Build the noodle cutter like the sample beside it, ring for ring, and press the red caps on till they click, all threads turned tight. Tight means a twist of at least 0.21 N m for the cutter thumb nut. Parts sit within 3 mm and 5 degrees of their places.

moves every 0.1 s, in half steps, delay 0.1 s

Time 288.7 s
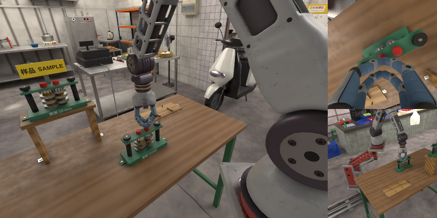C529 R479595393500600499402500478000t518496644i518505644m482504646r482495646e520459350

R499496498t500529482
R498486497
R491482492
R482488486
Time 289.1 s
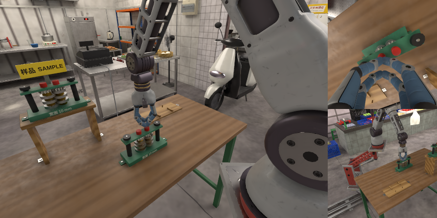C529 R479593392500600500402500479000t518496645i518505645m482504646r482495646e521458349

R473494477
R468498474
R473504477
R482508486
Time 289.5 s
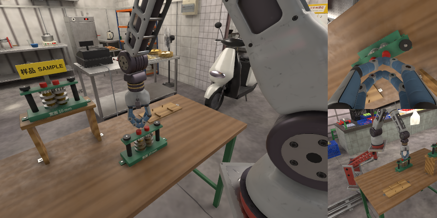C529 R473592387500600501402500479000t518497645i518506645m482504646r482495646e519457346

R491510494t500523485i500467477m500466475r500533476
R496514498t500517490i500475485m500475484r500525484
R500516500t500510495i500484492m500484491r500516491
R500516500t500503498i500495497m500494496r500506496
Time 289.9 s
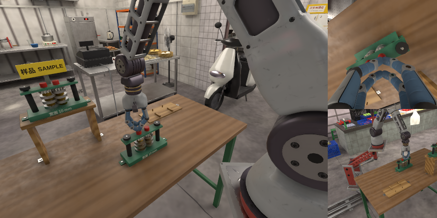C529 R472594386500600501402500479000t518496645i518506645m482505646r482495646e517458346

R500522500t500513493i500480489m500479487r500520488
R502528499t500523485i500466477m500465474r500534475
R502534499t500527482i500461471m500461469r500539469
R500538500r500539470
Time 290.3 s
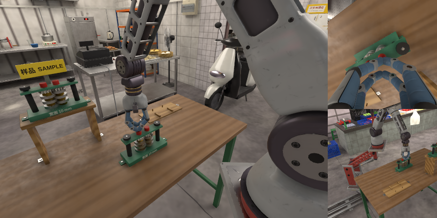C529 R472595386500600500402500479000t518497644i518506644m482504645r482495645e516459346

Ri500461472m500461470
R499538498t500493503i500505503m500502502r500497502
Rt500497503i500501503m500500502r500500502
Rt500497504r500501501
R500534500t500496504i500502504r500503500
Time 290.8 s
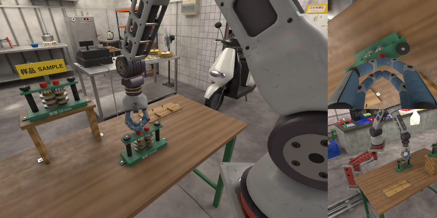C529 R472595386500600499402500478000t519496643i518506643m482507648r482493647e516460347

R500524500t500497504
R500512500
R502502499t500498503i500501503
R502496499t500500502i500499502
R502496499i500498501
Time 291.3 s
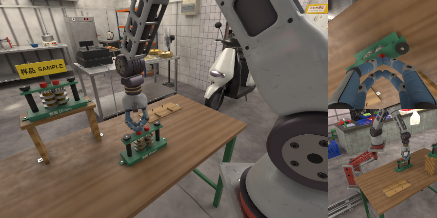C529 R471594386500600499402500479000t519494645i518507645m482507648r482493647e516459346

Rt500508497i500489495m500485493r500515493
Rt500520489i500472483m500469481r500531481
Rt500529480i500460469m500457466r500542467
R500498500t500528480m500458466r500542466
R500488500t500516489i500473482m500472480r500528480
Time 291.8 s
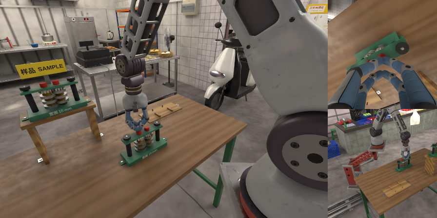C529 R472594386500600501402500479000t519496646i518506646m482505647r482495647e517458346

R503472498t500491499i500502497m500502496r500498496
R513450488t500474501i500525501m500526500r500474500
R523434478t500475502i500529502m500529501r500471501
R531434472t500480502m500523502
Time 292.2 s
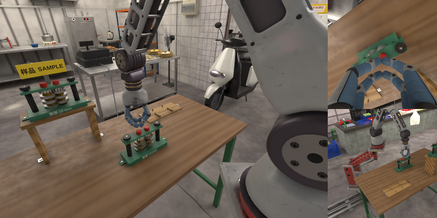C529 R473588385500600501402500479009t519486645i518510644m482510645r482490644e520455342

R533446471t500492500
R525462477t500497500r500497500
R513476488i500501500m500501500
R505488496
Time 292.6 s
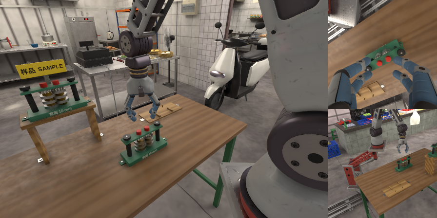C529 R479576379500600501402500479051t519467647i518533646m482533647r482467646e530447333

R502494499
hold
hold
hold
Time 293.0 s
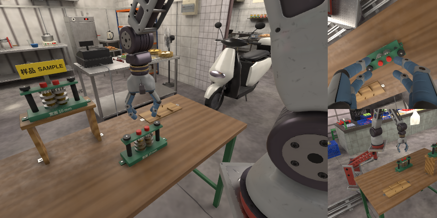C529 R480574378500600501402500479051t519466647i518533646m482533647r482467646e531446332

hold
hold
hold
hold
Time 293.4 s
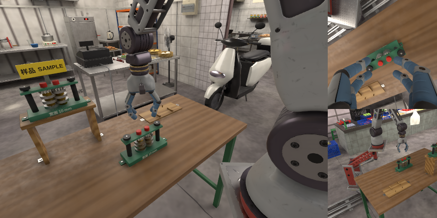C529 R480574378500600501402500479051t519466647i518533646m482533647r482467646e531447332

hold
hold
hold
hold
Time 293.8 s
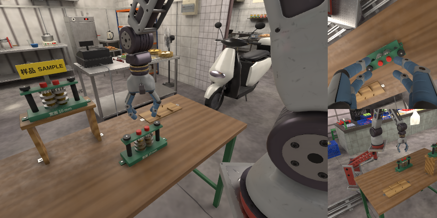C529 R480574378500600501402500479051t519466647i518533646m482533647r482467646e531447332

done
